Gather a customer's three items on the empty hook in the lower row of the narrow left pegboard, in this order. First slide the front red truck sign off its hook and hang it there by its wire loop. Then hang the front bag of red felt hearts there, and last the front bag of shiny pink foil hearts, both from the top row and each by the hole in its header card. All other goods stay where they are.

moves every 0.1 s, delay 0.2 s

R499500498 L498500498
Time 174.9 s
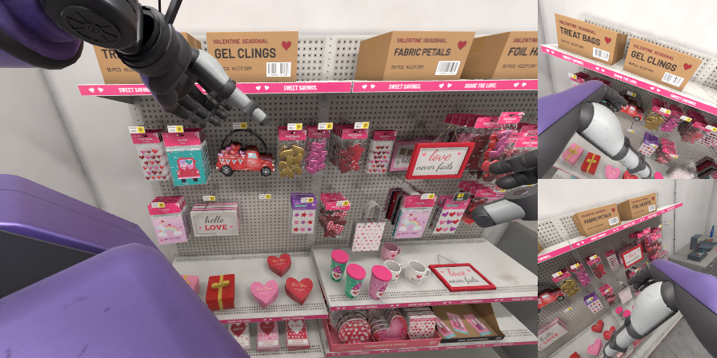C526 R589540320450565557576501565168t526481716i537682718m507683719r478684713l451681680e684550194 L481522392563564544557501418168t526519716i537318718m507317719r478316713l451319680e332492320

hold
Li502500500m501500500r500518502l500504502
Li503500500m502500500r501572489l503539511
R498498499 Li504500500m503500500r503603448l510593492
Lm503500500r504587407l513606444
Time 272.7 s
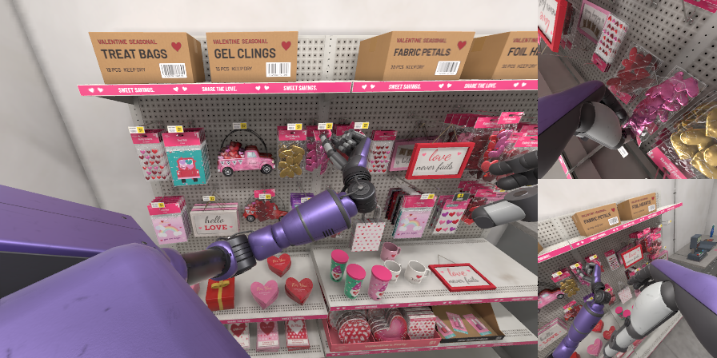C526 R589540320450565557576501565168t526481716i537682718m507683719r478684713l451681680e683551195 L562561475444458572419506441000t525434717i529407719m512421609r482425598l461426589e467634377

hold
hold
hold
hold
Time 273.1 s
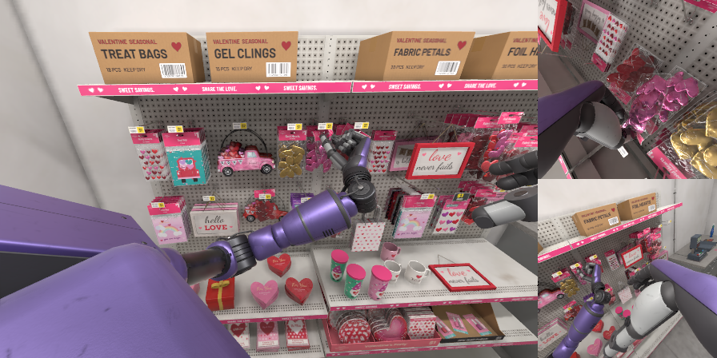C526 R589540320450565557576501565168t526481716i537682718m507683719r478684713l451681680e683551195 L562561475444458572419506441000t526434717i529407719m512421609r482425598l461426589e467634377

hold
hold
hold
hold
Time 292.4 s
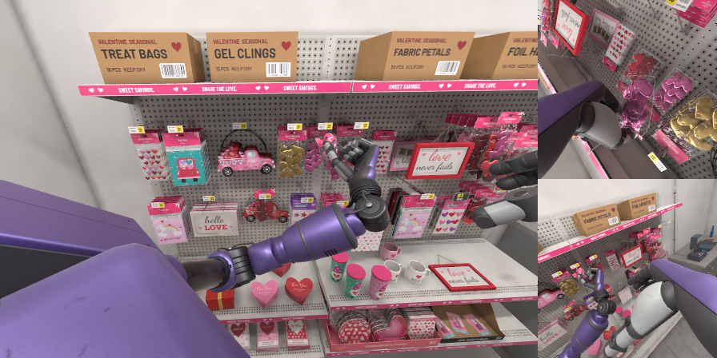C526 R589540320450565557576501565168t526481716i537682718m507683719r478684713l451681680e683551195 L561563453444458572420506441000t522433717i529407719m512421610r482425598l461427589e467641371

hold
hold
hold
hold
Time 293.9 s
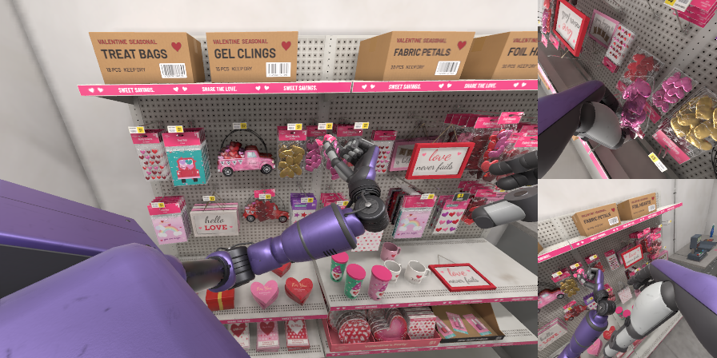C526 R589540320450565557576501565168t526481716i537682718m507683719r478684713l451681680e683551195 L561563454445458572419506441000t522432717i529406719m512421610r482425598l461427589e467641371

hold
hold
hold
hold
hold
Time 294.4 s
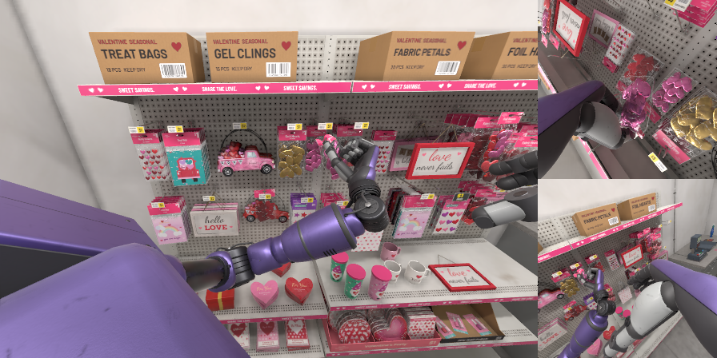C526 R589540320450565557576501565168t526481716i537682718m507683719r478684713l451681680e683551195 L561563453445458572419506441000t523432717i529406719m512421610r482425598l461427589e467641371

hold
hold
hold
hold
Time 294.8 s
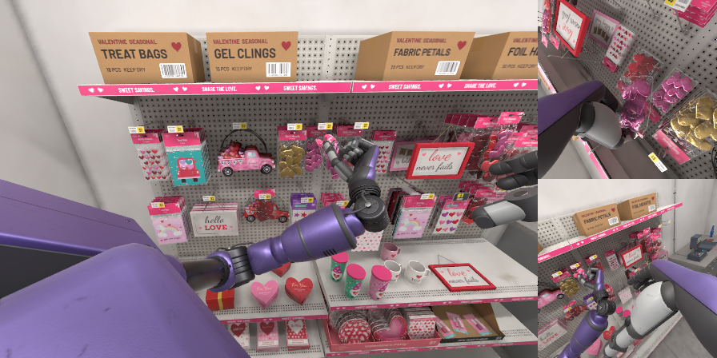C526 R589540320450565557576501565168t526481716i537682718m507683719r478684713l451681680e683551195 L561563453445458572419506441000t523433717i529406719m512421610r482425598l461427589e467641371

hold
hold
hold
hold
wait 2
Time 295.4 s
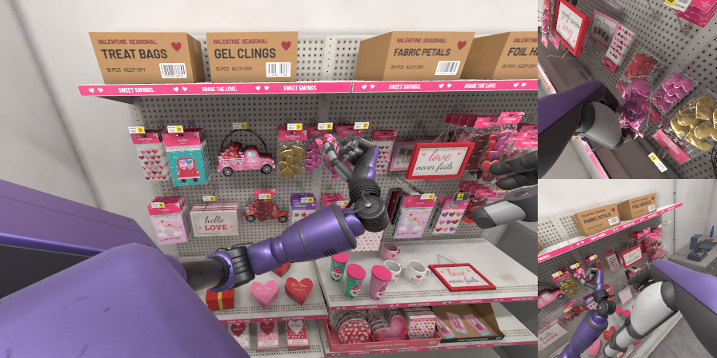C526 R589540320450565557576501565168t526481716i537682718m507683719r478684713l451681680e683551195 L561563453445458572419506441000t524433717i529406719m512421610r482425598l461427589e467641371

hold
hold
hold
hold
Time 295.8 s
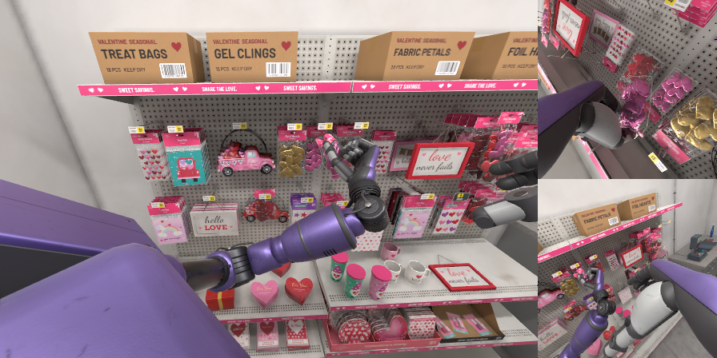C526 R589540320450565557576501565168t526481716i537682718m507683719r478684713l451681680e683551195 L561563453445458572419506441000t524433717i529406719m512421610r482425598l461427589e467641371

hold
hold
hold
hold
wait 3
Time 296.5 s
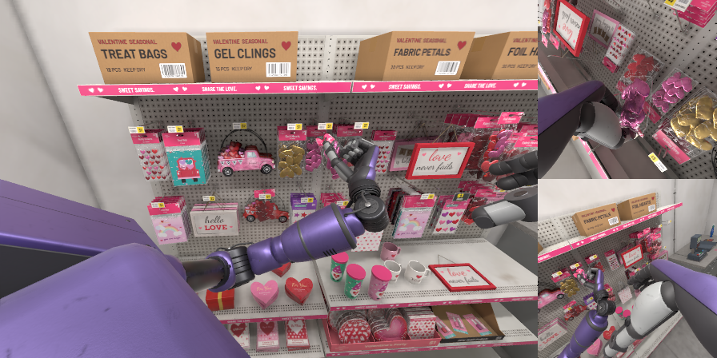C526 R589540320450565557576501565168t526481716i537682718m507683719r478684713l451681680e683551195 L561563454445458572419506441000t524433717i529406719m512421610r482425598l461427589e467641371

L495502496
L489507492e497502500
L481515487e488507498
L474521484
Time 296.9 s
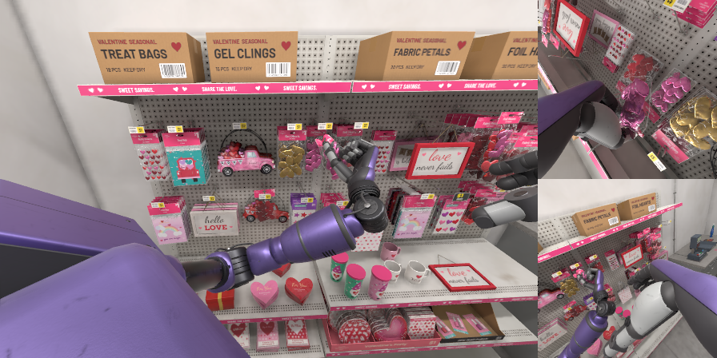C526 R589540320450565557576501565168t526481716i537682718m507683719r478684713l451681680e683551195 L559565452445458572419505442000t523433717i529407719m512421610r482425598l461427589e464642371

L470527485501498501500
L469533488502496502500
L469539494502494504500
L469544499502493506500e473509495
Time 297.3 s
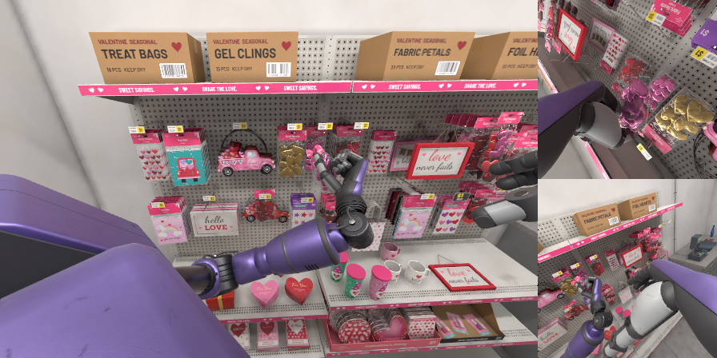C526 R589540320450565557576501565168t526481716i537682718m507683719r478684713l451681680e684551195 L547576446446457572419504442000t524433717i529407718m512421610r482425598l461427589e449650368

L468545501502493507500t504488497
L467545502502493507500
L467545501502494507500
L468545501501494507500
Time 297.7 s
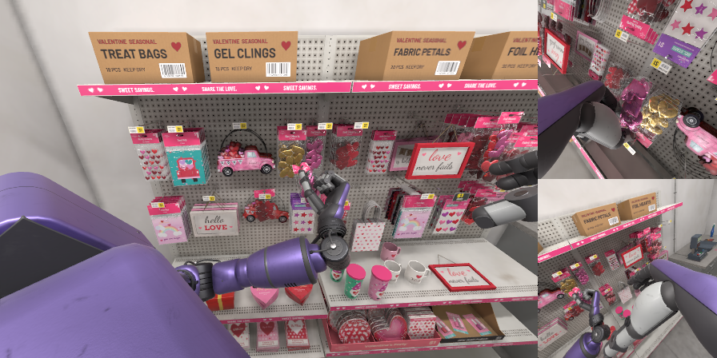C526 R589540320450565557576501565168t526481716i537682718m507683719r478684713l451681680e684551194 L532598446447448567423496436000t523434717i529407719m512421610r482425598l461427589e431654365

L468545501501494506500e479504494
L467545501501494506500e481502495
L467545502500494507500
L467545502500494507500
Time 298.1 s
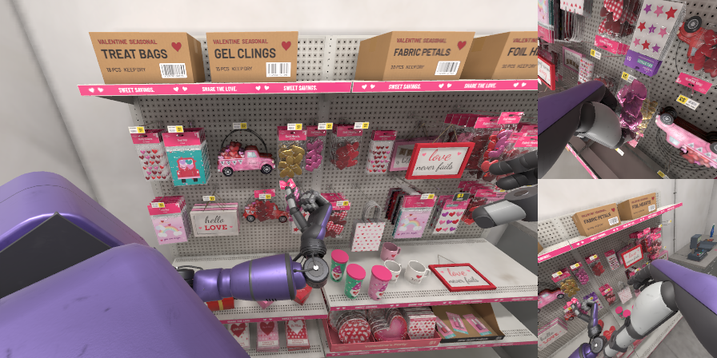C526 R589540320450565557576501565168t526481716i537682718m507683719r478684713l451681680e683551195 L520615446449441563427491432000t523433717i529406719m512421610r482425598l461427589e415655362

L468544503501495506500
L470542506501495506500
L475535511500496505500
L481527516e503499503
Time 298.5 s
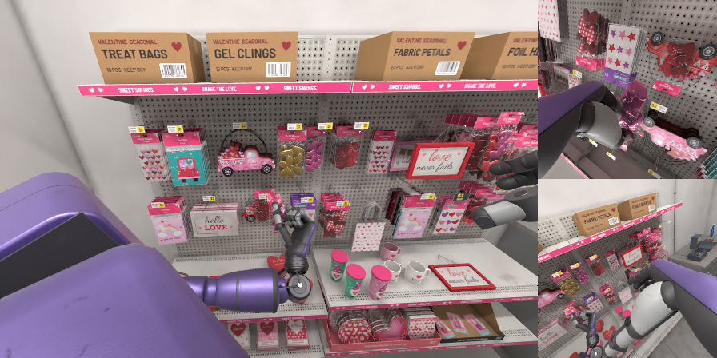C526 R589540320450565557576501565168t526481716i537682718m507683719r478684713l451681680e684551195 L506634448452434558433484427000t524434717i529406719m512421610r482425598l461427589e404656358

L485521520498498500500
L488517523
L490515525
L491514525
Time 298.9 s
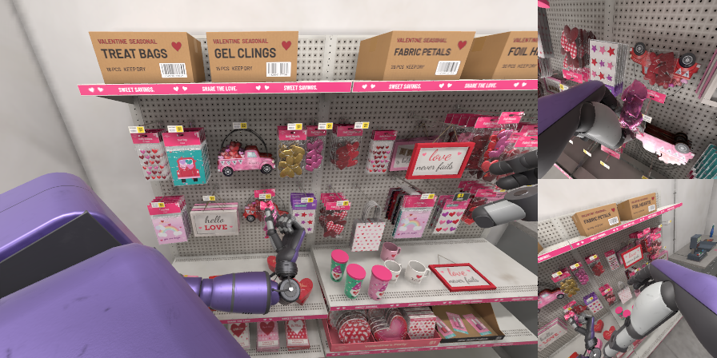C526 R589540320450565557576501565168t526481716i537682718m507683719r478684713l451681680e683550195 L500645457453432556436483425000t524434717i529406719m512421610r482425598l461427589e402655358

L492511520498501499500
L494507514
L497502506
hold
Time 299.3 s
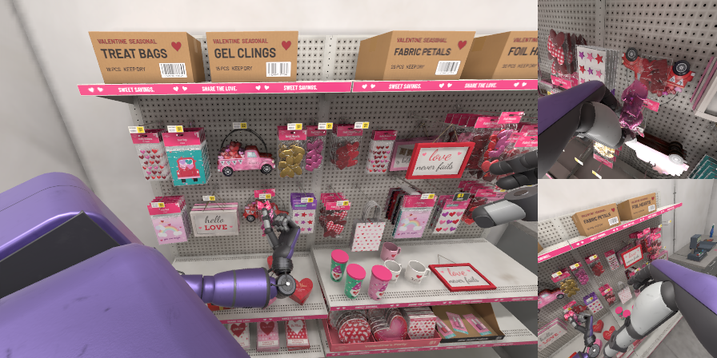C526 R589540320450565557576501565168t526481716i537682718m507683719r478684713l451681680e684550195 L496650466452432556436483425000t524434717i529406719m512421610r482425598l461427589e403654359

L500498499498501500500
hold
hold
hold
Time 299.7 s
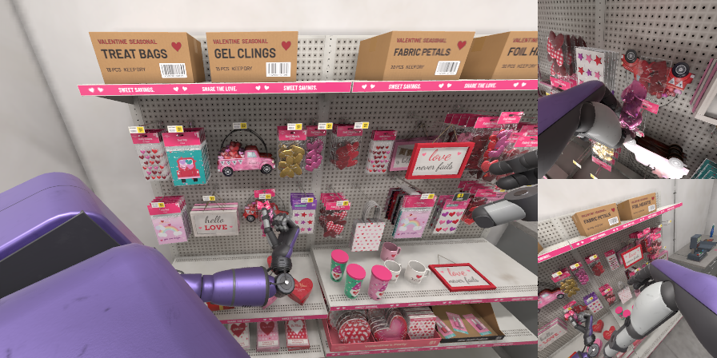C526 R589540320450565557576501565168t526481716i537682718m507683719r478684713l451681680e684551195 L497651467453433557436482426000t524434717i529406719m512421610r482425598l461427589e402654360

hold
hold
hold
hold
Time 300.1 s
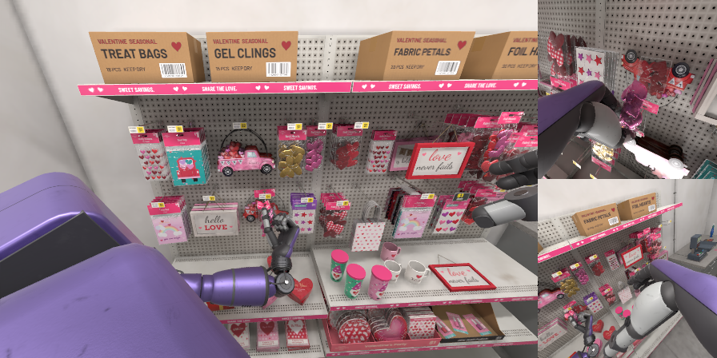C526 R589540320450565557576501565168t526481716i537682718m507683719r478684713l451681680e683551195 L497650467453433557435482426000t524434717i529406719m512421610r482425598l461427589e402654360

hold
hold
hold
hold
hold
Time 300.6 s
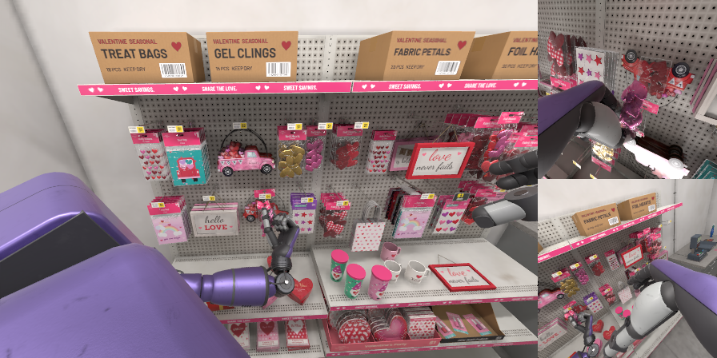C526 R589540320450565557576501565168t526481716i537682718m507683719r478684713l451681680e683551195 L497650467453433557435482426000t524434718i529406719m512421610r482425598l461427589e402654360

hold
hold
hold
hold
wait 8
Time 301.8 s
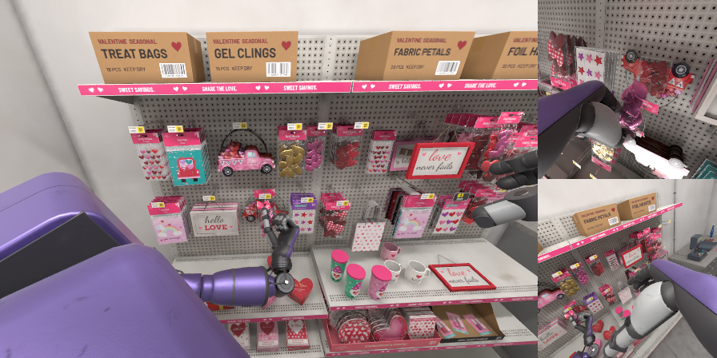C526 R589540320450565557576501565168t526481716i537682718m507683719r478684713l451681680e683551195 L497650467453433557435482426000t524433717i529406719m512421610r482425598l461427589e402654360

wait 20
L499499503
L499499507
L499498510
L499498510
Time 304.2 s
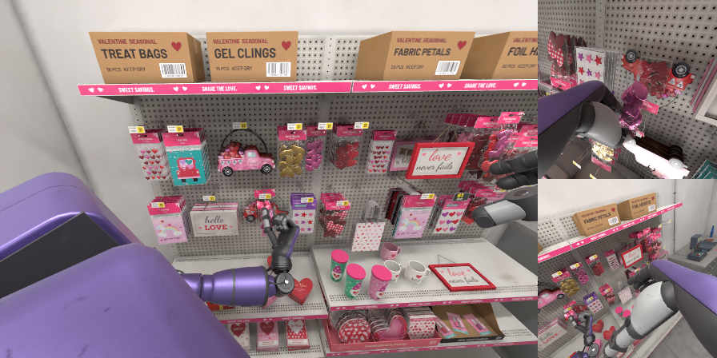C526 R589540320450565557576501565168t526481716i537682718m507683719r478684713l451681680e684550195 L497650468453433557435482426000t524433717i529406719m512421610r482425598l461427589e403654360

L498498508
L499498506
L499498505
L499498505
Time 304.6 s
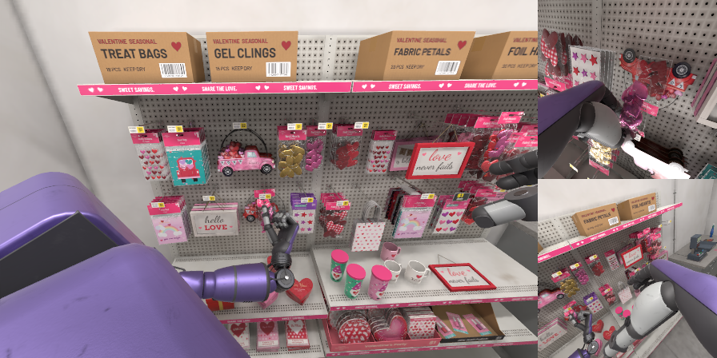C526 R589540320450565557576501565168t526481716i537682718m507683719r478684713l451681680e683550195 L496650472453432557436482425000t524432717i529406719m512421610r482425598l461427589e404653361

L499498504
L498499504
L498500503
L499501503
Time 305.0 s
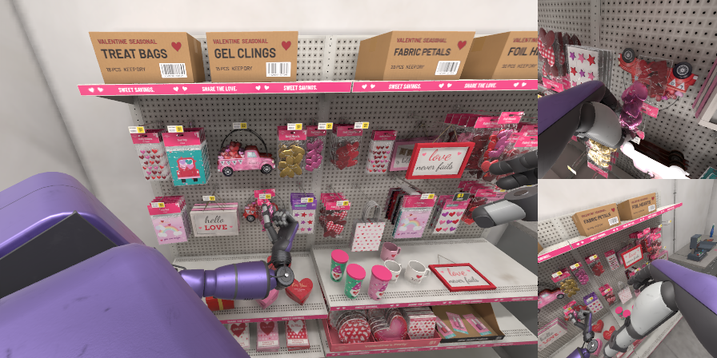C526 R589540320450565557576501565168t526481716i537682718m507683719r478684713l451681680e683550195 L496650475453433557436482426000t524432717i529406719m512421610r482425598l461427589e405652362

L499502503
L499502503
L499502503
L499501502
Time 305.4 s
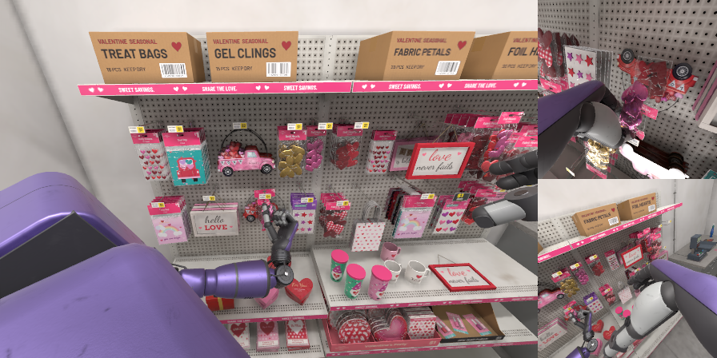C526 R589540320450565557576501565168t526481716i537682718m507683719r478684713l451681680e683550195 L496651477453433557436482426000t524432717i529406719m512421610r482425598l461427589e406652362

L499500500
hold
hold
hold
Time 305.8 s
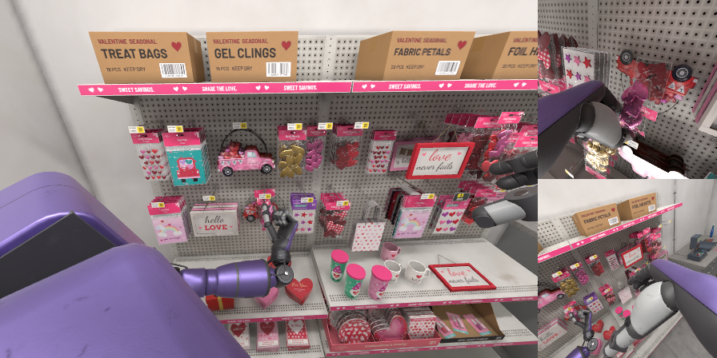C526 R589540320450565557576501565168t526481716i537682718m507683719r478684713l451681680e683550195 L496652478453433557436482426000t524433717i529406719m512421610r482425598l461427589e406652363

hold
hold
hold
hold
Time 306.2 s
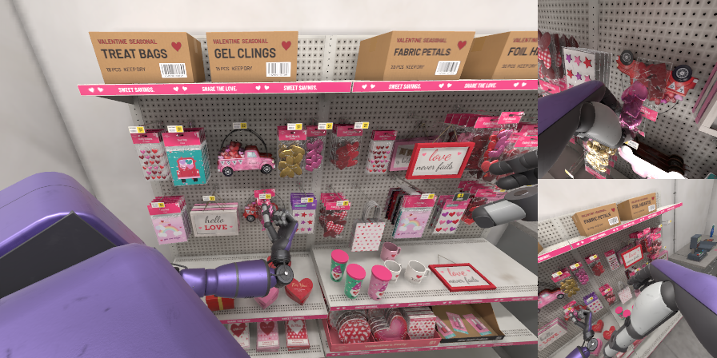C526 R589540320450565557576501565168t526481716i537682718m507683719r478684713l451681680e684551195 L496652478453433557435482426000t525433717i529406719m512421610r482425598l461427589e406652363

L498499500500501499500
L498500500500502499500
L498500500500503499500
L498500500501503498500
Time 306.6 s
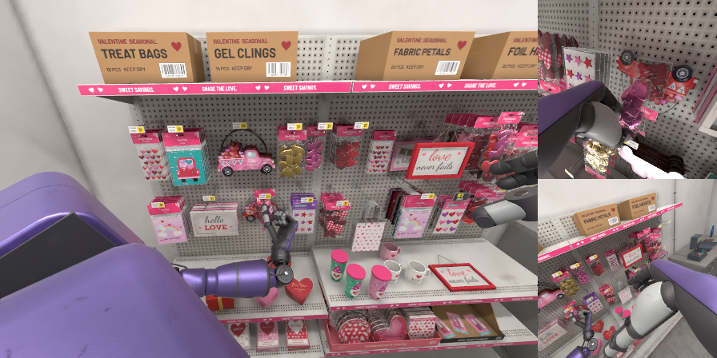C526 R589540320450565557576501565168t526481716i537682718m507683719r478684713l451681680e683551195 L496652478453433558434482427000t525433717i529406719m512421610r482425598l461427589e405652363

L498499501501503498500
L499499501501503499500
L499499500500503499500
L498500500500503498500
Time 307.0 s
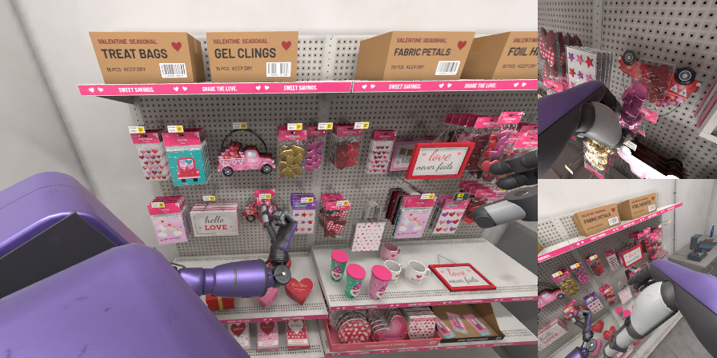C526 R589540320450565557576501565168t526481716i537682718m507683719r478684713l451681680e683551195 L496652479454434559431485430000t525433717i529406719m512421610r482425598l461427589e403651363

L498500500501503498500
L498499501501503498500
L498499502500503498500
L498499502501503498500
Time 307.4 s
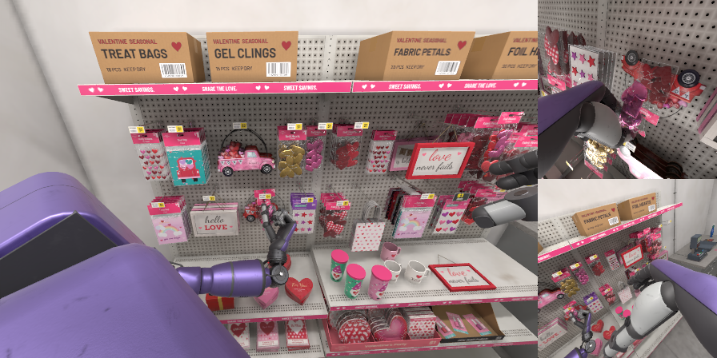C526 R589540320450565557576501565168t526481716i537682718m507683719r478684713l451681680e684551195 L496653480455434561427487433000t525433717i529406719m512421610r482425598l461427589e401650364

L498499501501503498500
L498499501501503499500e509498506
L498499501500504498500e509497506
L499499502500504498500
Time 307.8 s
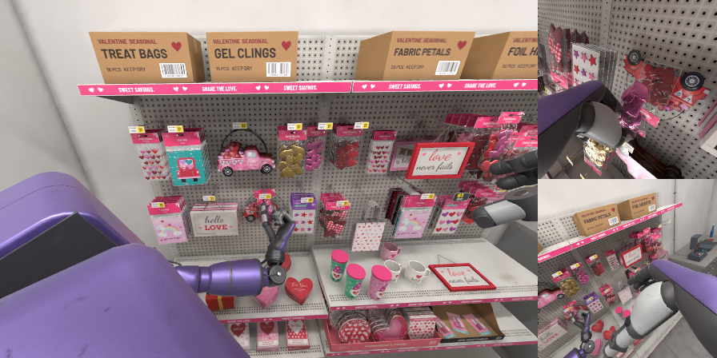C526 R589540320450565557576501565168t526481716i537682718m507683719r478684713l451681680e684551195 L496653481456435562424490436000t525433717i529406719m512421610r482425598l461427589e400649365

L499499502501503498500
L498500501501503498500
L498499501500503499500
L498499501500503499500
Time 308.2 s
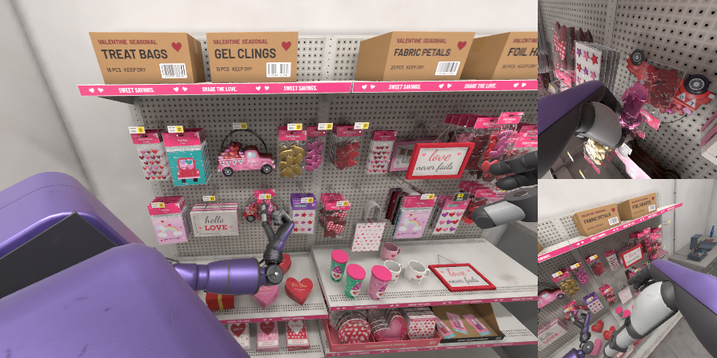C526 R589540320450565557576501565168t526481716i537682718m507683719r478684713l451681680e684551195 L496653482458436564420493441000t524433717i529406719m512421610r482425598l461427589e398647366

Lt504495498i501504498m499501503r500501503l501501502
L499499499t503504500i499494500m499501508r501506506l501502505
Lt503510500i498486500m500505514r500504514l502504512
Lt503511500i498484501m500502516r500502512l501502507
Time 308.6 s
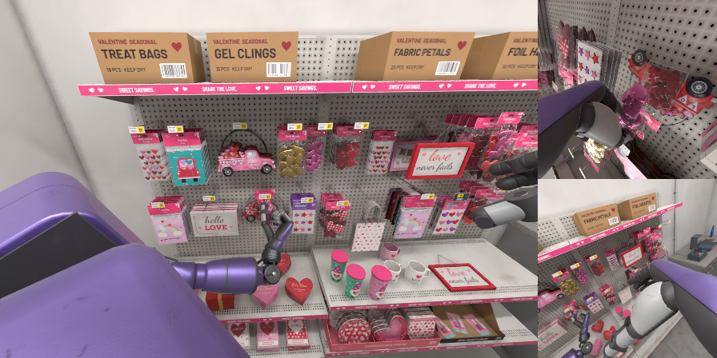C526 R589540320450565557576501565168t526481716i537682718m507683719r478684713l451681680e684551195 L496653483459436565418494443000t524434717i529407719m511422611r482426600l461427591e397646366

Lt503510500i498485501m500500513r500500509
Li498490501m499499508l500500503
Li498493501m499499507r500500503
Lt501496500i499500500m500500501r500500501l501501504
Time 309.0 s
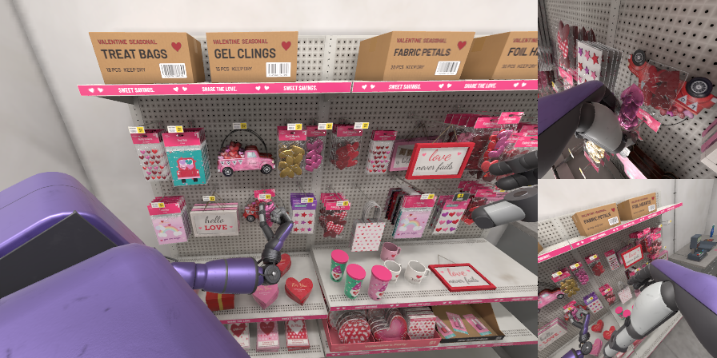C526 R589540320450565557576501565168t526481716i537682718m507683719r478684713l451681680e684551195 L496653483459436565418494443012t526446717i527392719m511424629r483430614l462430599e397646366

Lt501490499i501507499m500501495r500499497l501500499
Lt501486498i502511498r500500495l501499496
Li501509498m500501494r500500495l501499496
Lm500500494r500500495l501499496
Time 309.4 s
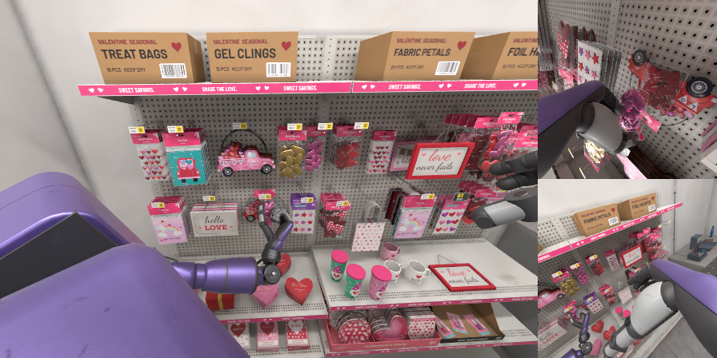C526 R589540320450565557576501565168t526481716i537682718m507683719r478684713l451681680e684551195 L496653483459436566418494443007t526442717i527393719m511424629r483429614l462431602e397646366

Lt500497499i500502499m500500494r500499495l501499496
Lt500499500i500499501m500500494r500499495l501499496
Lt500501500i500497501m500500495r500499495l500499496
Li499497501m500500495r499499496l500499497
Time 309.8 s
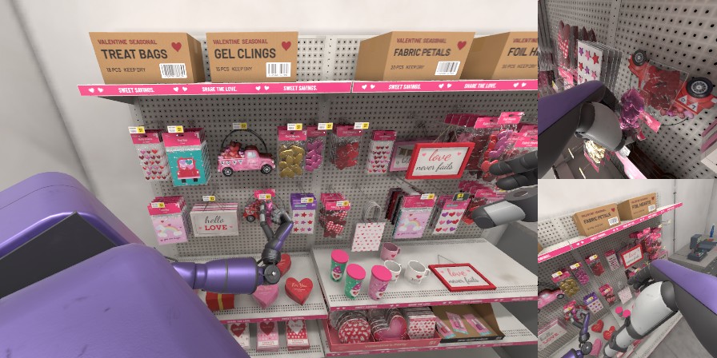C526 R589540320450565557576501565168t526481716i537682718m507683719r478684713l451681680e684551195 L496653483459436566418494443000t527437716i528398717m511424622r483429607l463429596e397646366

Lm500499497r499498498l500500499
Lt500499500m500499500r499499502l501501502
Lt500500501i499499500m500500504r500500504l501502504
Lm500501505r500501505l501502505
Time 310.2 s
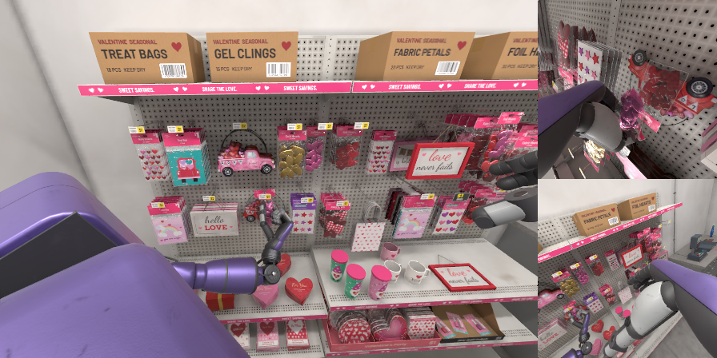C526 R589540320450565557576501565168t526481716i537682718m507683719r478684713l451681680e684551195 L496653483459436566418494443004t526439717i527395719m511423617r482428603l462428593e397646366

Li500499500m499501505r500501504l501501504
Lm499500504r500500503l501501503
Lm499499504r500500503l501501502
Ll501501502
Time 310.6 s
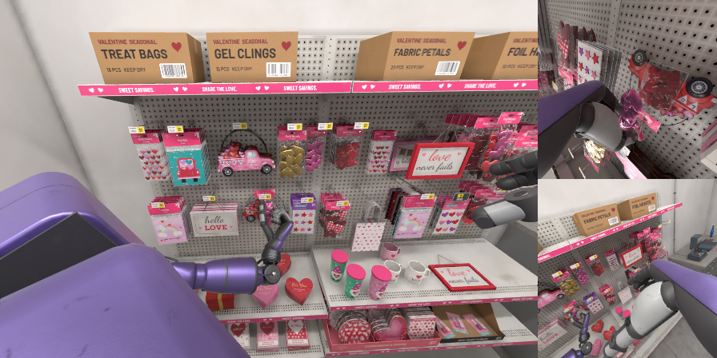C526 R589540320450565557576501565168t526481716i537682718m507683719r478684713l451681680e684551195 L496653483459436566418494443006t525441718i527393719m511424622r483429609l463430598e397646366

Lm500500503
Lr500500501l500500501
Lt501499499r500500501l500500501
hold
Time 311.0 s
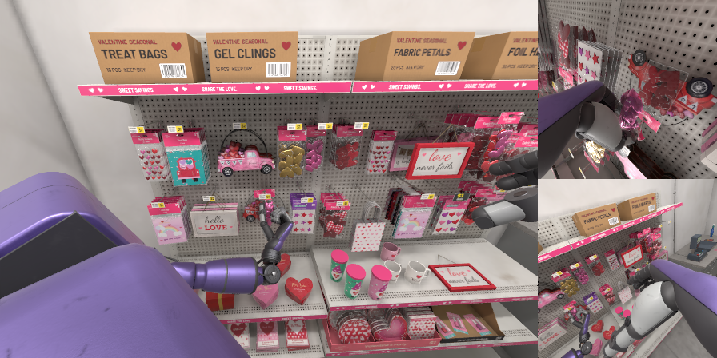C526 R589540320450565557576501565168t526481716i537682718m507683719r478684713l451681680e684551195 L496653483459436566418494443006t525441718i528393719m511424626r483429612l463431601e397646366

Lr500500501
Lt501499500m500499501l501500501
hold
hold
hold
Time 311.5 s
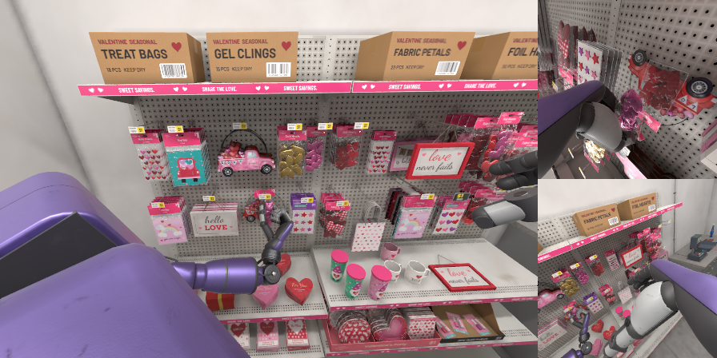C526 R589540320450565557576501565168t526481716i537682718m507683719r478684713l451681680e684551195 L496653483459436566418494443007t525441718i527393719m511424627r483429613l463432602e397646366

Lm500500501
hold
hold
hold
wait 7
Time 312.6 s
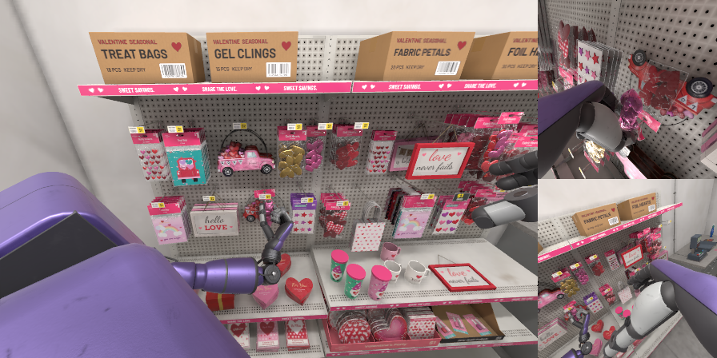C526 R589540320450565557576501565168t526481716i537682718m507683719r478684713l451681680e684551195 L496653483459436566418494443007t525441718i527393719m511424627r483429613l463432602e397646366

hold
hold
hold
hold
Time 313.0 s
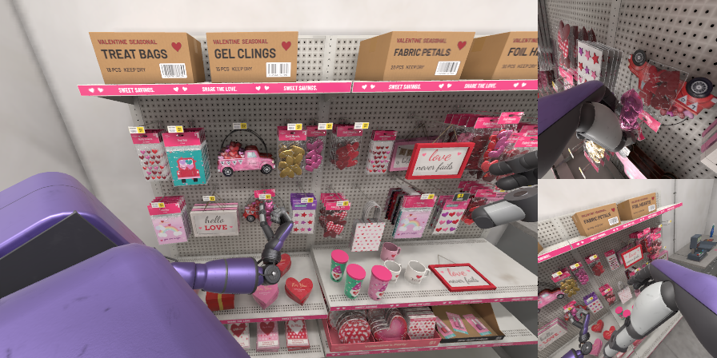C526 R589540320450565557576501565168t526481716i537682718m507683719r478684713l451681680e684551195 L496653483459436566418494443007t525441718i527393719m511424627r483429613l463432602e397646366

hold
hold
hold
hold
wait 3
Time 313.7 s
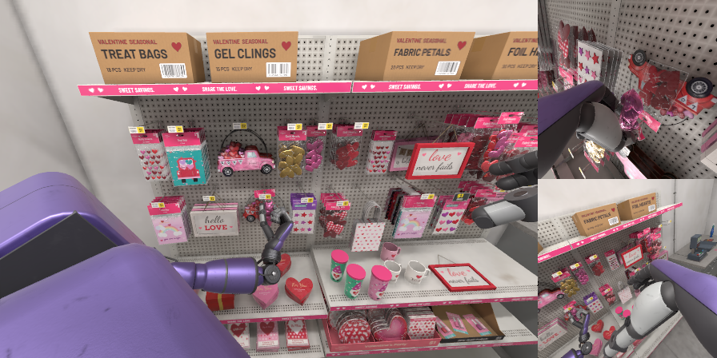C526 R589540320450565557576501565168t526481716i537682718m507683719r478684713l451681680e684551195 L496653483459436566418494443007t525441718i527393719m511424627r483429613l463432602e397646366

hold
hold
hold
hold
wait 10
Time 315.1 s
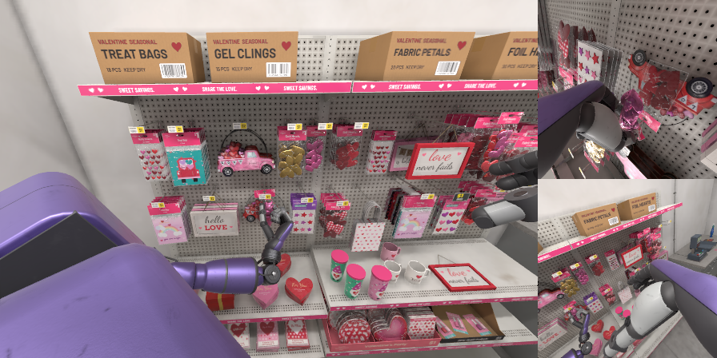C526 R589540320450565557576501565168t526481716i537682718m507683719r478684713l451681680e684551195 L496653483459436566418494443007t525441718i528393719m511424627r483429613l463432602e397646366

hold
hold
hold
hold
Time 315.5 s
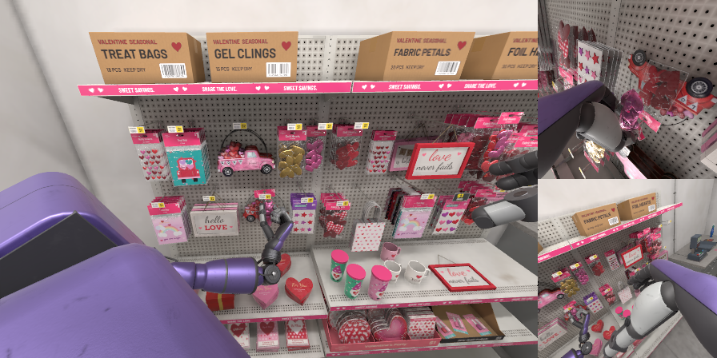C526 R589540320450565557576501565168t526481716i537682718m507683719r478684713l451681680e684551195 L496653483459436566418494443007t525441718i528393719m511424627r483429613l463432602e397646366

hold
hold
hold
hold
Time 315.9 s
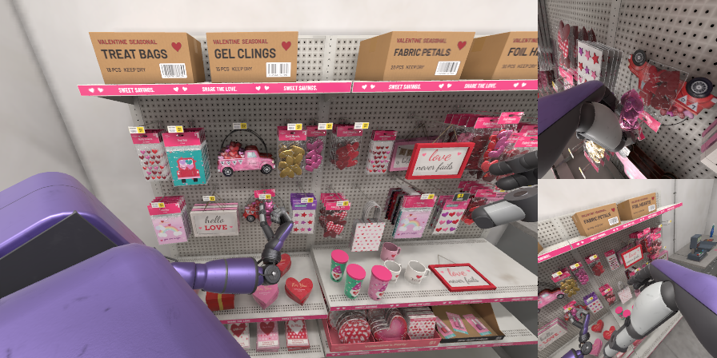C526 R589540320450565557576501565168t526481716i537682718m507683719r478684713l451681680e684551195 L496653483459436566418494443007t525441718i528393719m511424627r483429613l463432602e397646366

hold
hold
hold
hold
hold
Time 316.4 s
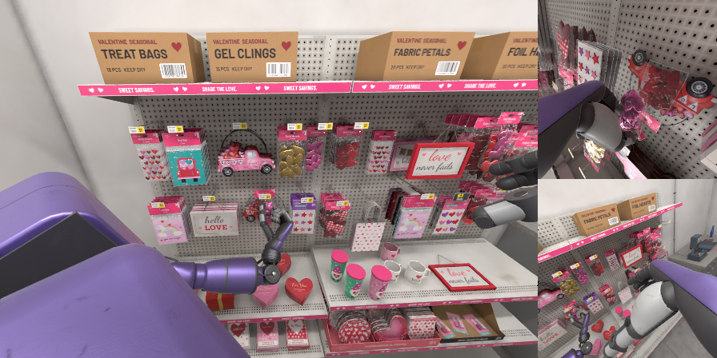C526 R589540320450565557576501565168t526481716i537682718m507683719r478684713l451681680e684551195 L496653483459436566418494443007t525441718i528393719m511424627r483429613l463432602e397646366

hold
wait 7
L502501497500501499500
L505503496500503499500t501500500i499499501r500500501
L506504496499504499500t501504500i499497501m500500502r500501502l500500501
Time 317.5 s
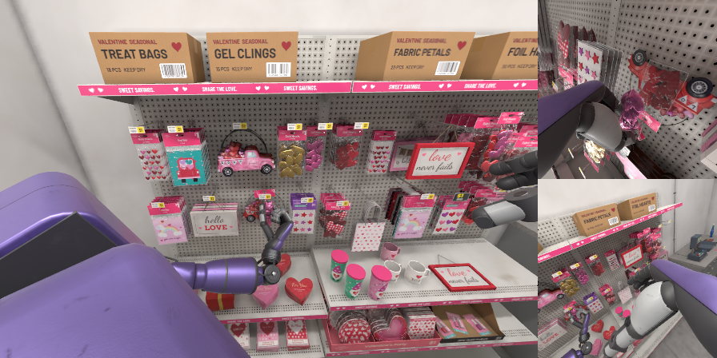C526 R589540320450565557576501565168t526481716i537682718m507683719r478684713l451681680e684551195 L496654483459437566417495444007t525441718i528393719m511424627r483429613l463432602e397647366

L506504496499504499500t501506500i499495501m499500503r500501502l500500502
L506504496498505499500t501507500i499492500
L505505495497506499500t502503499i499494500
L504505496497508499500t503507499i499487500
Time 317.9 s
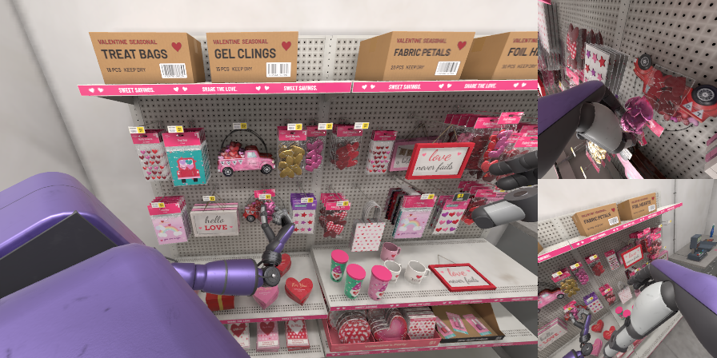C526 R589540320450565557576501565168t526481716i537682718m507683719r478684713l451681680e684551195 L499656482463439570414495450014t524449718i527392719m511424630r483430615l463432604e396646366

L504505496498508499500t503503499i498489501
L503503495498508499500t503506499i499487500
L502502494497508499500t502506500i499491500
L501500495497508499500t500505500i499496500
